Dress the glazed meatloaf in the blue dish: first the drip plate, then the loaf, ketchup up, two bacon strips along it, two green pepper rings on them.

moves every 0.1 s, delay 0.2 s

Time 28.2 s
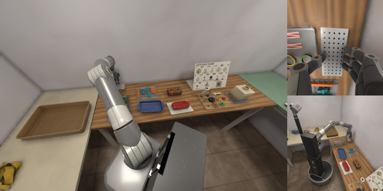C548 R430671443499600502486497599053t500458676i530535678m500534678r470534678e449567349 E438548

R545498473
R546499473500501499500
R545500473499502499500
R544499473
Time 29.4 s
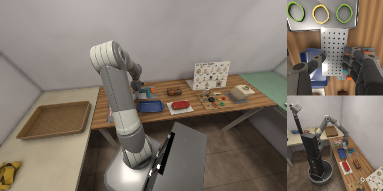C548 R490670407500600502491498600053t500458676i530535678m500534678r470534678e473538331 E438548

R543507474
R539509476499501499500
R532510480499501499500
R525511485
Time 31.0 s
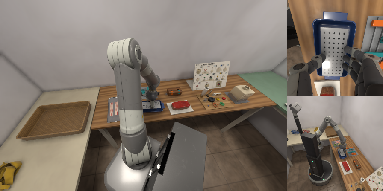C548 R519683391500600502493499600053t500458676i530535678m500534678r470534678e486539335 E438548

R500512500
R500507500
hold
hold
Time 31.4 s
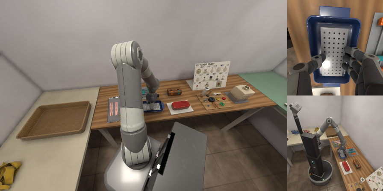C548 R519689391500600502493498600053t500458676i530535678m500534678r470534678e486542339 E438548

hold
Rt500512498m500494499
Rt500509498i500497499m500497499r500497499
R500499500t500503500i500502500m500503500r500502500
R500497500t500499500i500506500m500506500r500506500
R500491500t500498500i500506500m500506500r500507500
R500485499t500497500
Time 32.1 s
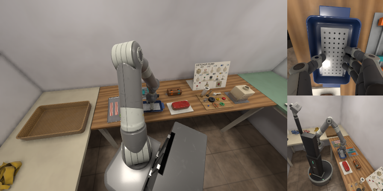C548 R519688391500600502493498600054t500460676i530537678m500537678r470536678e486541339 E438548

R501480499501502500500r500503500
R504479500502504500500r500501500
R507481500504508501500
R510485499505512501500
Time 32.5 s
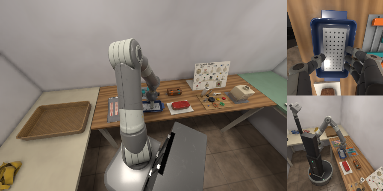C548 R520681391500600503496497600060t500457676i530541678m500541678r470541678e486537333 E438548

R512490499506515500500
R513493499507516500500
R514494499508516500500
R514495498508517501500
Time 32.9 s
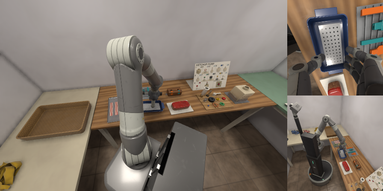C548 R525675391501599513517487598060t500457676i530541678m500541678r470541678e488533327 E438548

R514494498508517501500
R514494499507517500500
R514494499507517500500
R513495499508517500500
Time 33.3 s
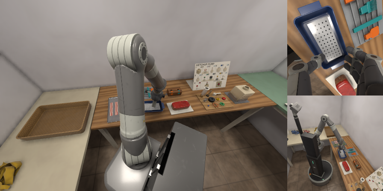C548 R531673391505597523542477588060t500457676i530541678m500541678r470541678e490531322 E438548

R514495498508517500500
R514494499508517501500
R513496499507517501500
R514497499506517502500
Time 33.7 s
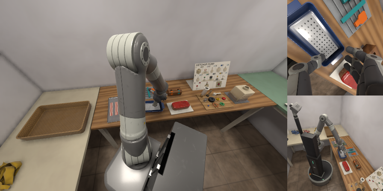C548 R537670391511594533563468570060t500457676i530541678m500541678r470541678e492529318 E438548

R514498499505517503500
R515499500504517504500
R515501500503517504500
R515502500503517505500
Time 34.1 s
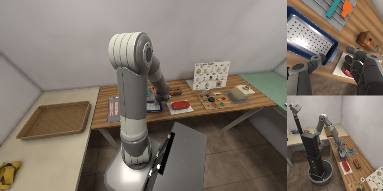C548 R544670390516592536581466549060t500457676i530541678m500541678r470541678e493529318 E438548

R516501500503518505500
R516501500503518505500
R514501500504517505500
R515501499504517506500
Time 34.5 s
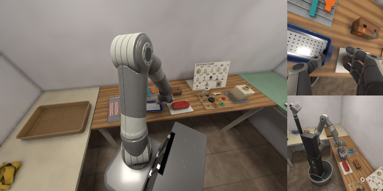C548 R551670390519591536593472523060t500457676i530541678m500541678r470541678e493531321 E438548

R516500499503517506500e497505510
R516500500503517505500e495506511
R515500501504517505500
R515499499504518505500
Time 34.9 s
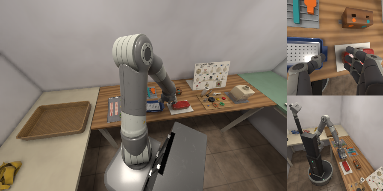C548 R557670390520591535598480497060t500457676i530541678m500541678r470541678e493532325 E438548

R516499499504518505500
R515500500504517505500
R515499500503517505500
R515499500503518504500
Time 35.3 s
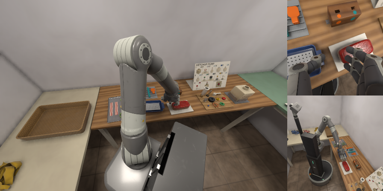C548 R564670390522591535595489469060t500457676i530541678m500541678r470541678e493535329 E438548

R514499500503518503500
R514499500502518502500
R514498500501518502500
R513498501501518501500
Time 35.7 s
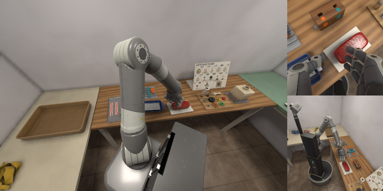C548 R571670390526591532583496444060t500457676i530541678m500541678r470541678e489538335 E438548

R513498501501519500500
R514498500500519500500
R514498500500518501500
R514498501500518501500
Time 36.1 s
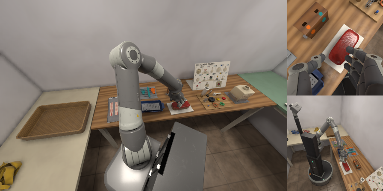C548 R577669390533591524564497423060t500457676i530541678m500541678r470541678e481546344 E438548

R514498500500519501500
R513498500501519501500
R514499501501518500500
R514501501500516500500
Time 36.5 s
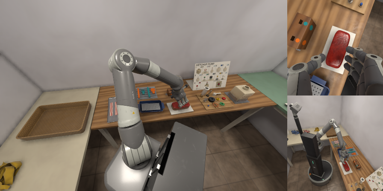C548 R583668390537592515539499408060t500457676i530541678m500541678r470541678e475557353 E438548

R513504500500513501500
R511506500500510501500
R509506499500506500500
R505506500
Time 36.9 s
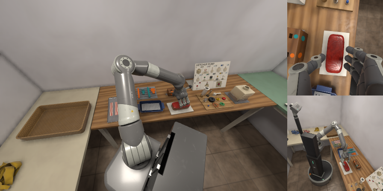C548 R589670390538592507519500402060t500457676i530541678m500541678r470541678e475567360 E438548

hold
hold
R500500499
hold
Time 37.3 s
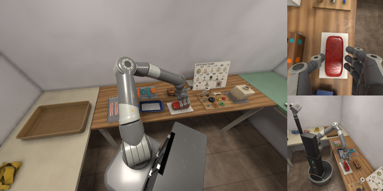C548 R590671390538592506517500402060t500457676i530541678m500541678r470541678e476568361 E438548

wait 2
R500501501t500491500i500509500m500509500r500508500
R500502501t500485500i500515500m500515500r500514500
R499505501500499500500i500513500
R499510501t500491500
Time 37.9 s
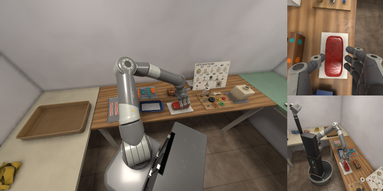C548 R590671390538592507518500402067t500454676i530545678m500545678r470545678e476569362 E438548

R500517501
R500522500
R499524500
R500522500
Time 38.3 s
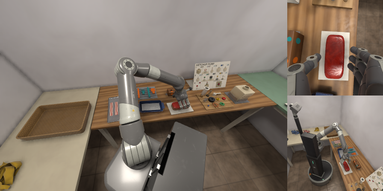C548 R590677390538592507518500402089t500443676i530555678m500555678r470555678e478571363 E438548

R500516500
R500509500
hold
hold
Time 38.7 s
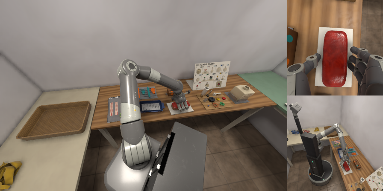C548 R590686390538592507518500402089t500443676i530555678m500555678r470555678e479575365 E438548

R500500500
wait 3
Rt500509500i500492500m500491500r500492500
Rt500512500i500488500m500488500r500488500
Rt500512500i500488500m500488500r500488500
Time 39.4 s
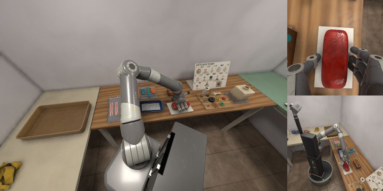C548 R590686391538592507518500402087t500444676i530554678m500554678r470554678e479575366 E438548

Rt500512500i500488500m500488500r500488500
Rt500499500i500488500m500488500r500488500
Rt500501500i500498500m500499500r500499500
Rt500506499i500498499m500499499r500498499
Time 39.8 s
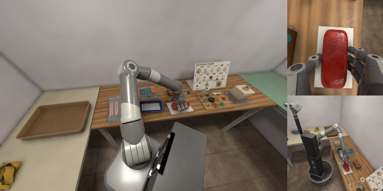C548 R590686390538592507518500402073t500448676i530544679m500545679r470545679e479575366 E438548

Rt500514499i500497499m500498499r500497499
Rt500516498i500494499m500494499r500494499
hold
R500498499
R500495499t500514499
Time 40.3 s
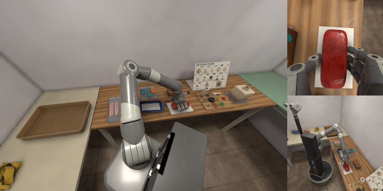C548 R590686391538592507518500402073t500449676i530544678m500545678r470545678e479575366 E438548

R500489499
R500483500
R500482500
R499485500
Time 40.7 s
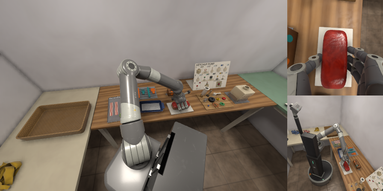C548 R590682390538592507518500402072t500450676i530544678m500546678r470545678e479573364 E438548

R500489500
hold
hold
hold
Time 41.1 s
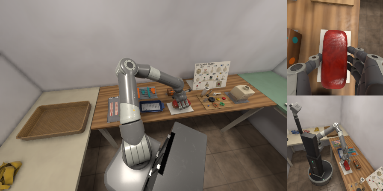C548 R590679390538592507518500402072t500450676i530544678m500546678r470545678e478571363 E438548

R499498499
R498497499
R494495500
R488493500
R478489500
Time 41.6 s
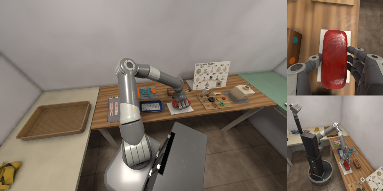C548 R589678390538592507518500402072t500450676i530544678m500546678r470545678e477571363 E438548

R469484499500502500500
R460482499
R454482499500502500500
R450485499500503500500
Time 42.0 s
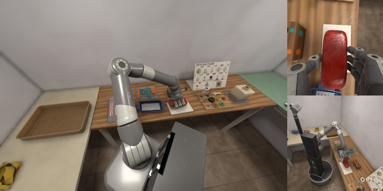C548 R576673390538592507517500401072t500450676i530544678m500546678r470545678e464568358 E438548

R449489499
R448494500499502500500
R448498499499503500500
R447501499500503500500
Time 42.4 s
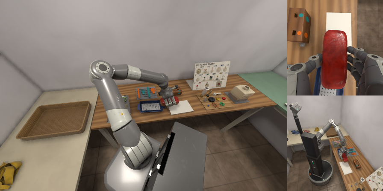C548 R554668390539592506514500401072t500450676i530544678m500546678r470545678e444568347 E438548

R448503500500502500500
R450506499499502500500
R453509499499502500500
R462510499500502501500
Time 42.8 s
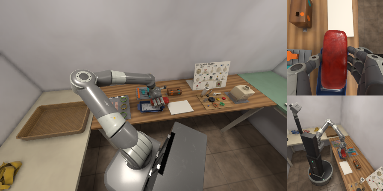C548 R531670390539592504510500400072t500450676i530544678m500546678r470545678e426574335 E438548

R471510500500502501500
R482509500
R490506500
R497502499
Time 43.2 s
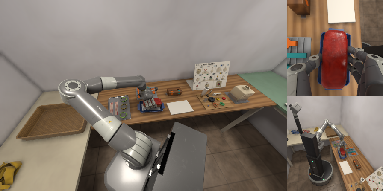C548 R518675390539592503507500400072t500450676i530544678m500546678r470545678e418580329 E438548

hold
R500498500
hold
hold
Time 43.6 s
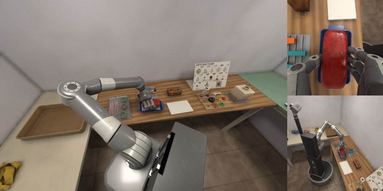C548 R517676390539592503507500400072t500450676i530544678m500546678r470545678e418581328 E438548

R500501500
R500504500
R499509499
R499512499500501500500
R499512499
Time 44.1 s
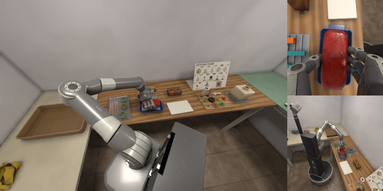C548 R517679390539592503507500400072t500450676i530544678m500546678r470545678e418582329 E438548

R499511500
R499508499
R500503500
hold
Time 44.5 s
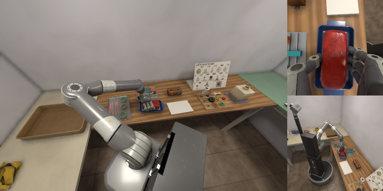C548 R517684389539592502506500400072t500450676i530544678m500546678r470546678e417585331 E438548

R500500500
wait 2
R500500500
Rt500509499i500497499m500496499r500496499
Rt500502500i500503500m500502500r500502500
R500498500t500497500i500507500m500505500r500505500
R500492499t500496500i500507500m500505500r500505500
R500483499t500496500i500505500m500504500r500505500
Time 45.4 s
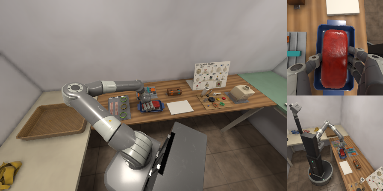C548 R517685390539592502506500400074t500450676i530546678m500547678r470547678e417585331 E438548

R500470500i500502500r500502500
R500462500t500499500m500501500
R500466500
R500476500
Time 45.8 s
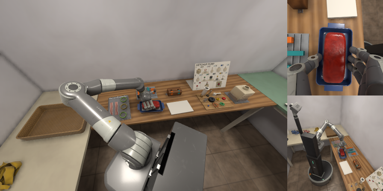C548 R517675389539592503507500400082t500446676i530551678m500551678r470552678e418579327 E438548

R501488500
hold
R500500500
hold
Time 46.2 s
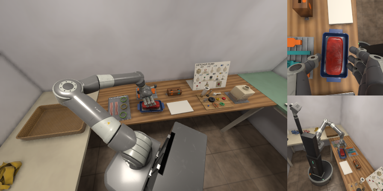C548 R517666389539592502507500400082t500446676i530551678m500551678r470552678e418576325 E438548

hold
hold
hold
R500501501
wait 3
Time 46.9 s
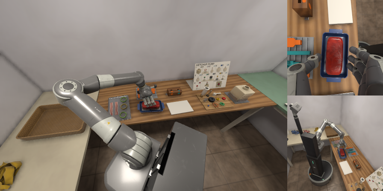C548 R517666390539592502506500400082t500446676i530551678m500551678r470552678e418576326 E438548

Rr500501500
Rt500494502i500510501m500506501r500511501
Rt500484504i500531500m500518503r500531499
Rt500469502i500558488m500526502r500552492
Rt500467499i500552486m500532499r500555484
Rt500478498i500538483m500523497r500538483
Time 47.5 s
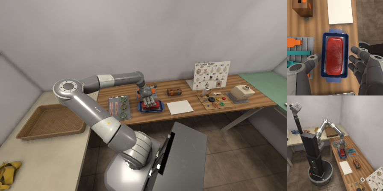C548 R517666390539592502506500400102t500437679i530571680m500563681r470571679e418576326 E438548

Ri500521486r500520487
Rt500494497i500512491
Rt500496498i500508494
R499500500t500501499m500496500r500508493
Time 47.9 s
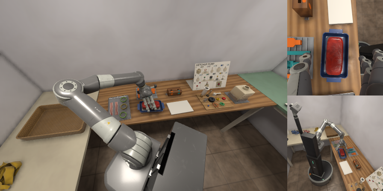C548 R517666390539592502506500400152t500411678i530619661m500589678r470616665e418576326 E438548

R497500499501500502500t500511499m500488500
R493500497503499504500
R487500496506498507500t500510499m500490499
R481500494507498510500t500508499m500490499
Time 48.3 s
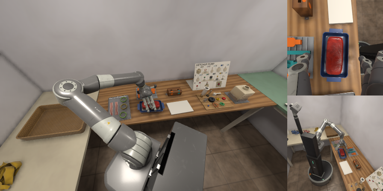C548 R516666389537593504507501400143t500415677i530624658m500582679r470621660e419574324 E438548

R477501493509497512500t500507500m500489500
R474501493510496514500t500507500m500488500
R471501492510497515500t500507500m500488500
R469502492509497514500t500507500m500488500
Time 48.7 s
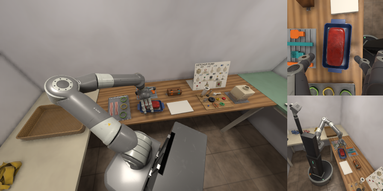C548 R507667387522596516510514402121t500425676i530624658m500569678r470622659e423561315 E438548

R464502491506497512500t500508500m500488500
R458502490503497510500t500508500m500488500
R453503490501497507500t500509500m500488497
R449503490498497505500t500509499m500488491
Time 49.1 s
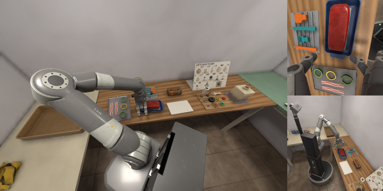C548 R491668384502596528510528404099t500432676i530624658m500555678r470622659e427551305 E438548

R447503489497497503500t500510499m500487485e488504469
R448505489496497502500t500510500m500488486e487507471
R449510490493497501500t500510500m500489490
R451516492491498500500t500511495m500490496
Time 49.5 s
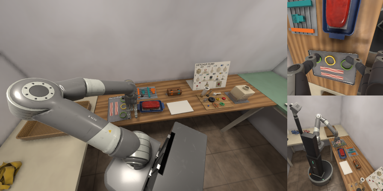C548 R469669379495597526512526404072t500442676i530624658m500538667r470622659e421554291 E438548

R453522492489498498500t500512490m500492499
R456525492487498496500t500512485
R463525494488498497500t500513486m500497500
R472522496491498498500t500510491
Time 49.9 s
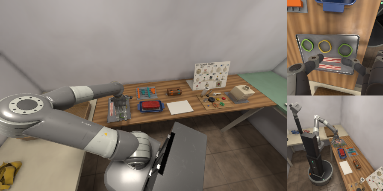C548 R447677375497599511516512402046t500456670i530624658m500526660r470622659e413564287 E438548

R483516497t500508496
R491510498498500500500t500506499
Rt500505500
R500501500r500503497
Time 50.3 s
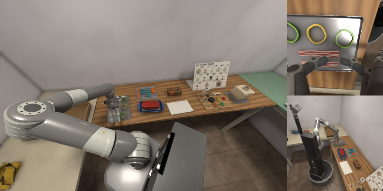C548 R437686372500600500518500402032t500469657i530624658m500524660r470622659e409570290 E438548

hold
hold
R501502500500498500500t500501500
R501506499500497500500
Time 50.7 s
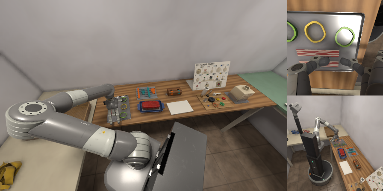C548 R436686372500600500517500402029t500472658i530624658m500524660r470622659e409570290 E438548

R501512498
R500516499500499500500
R500518500
R500517500
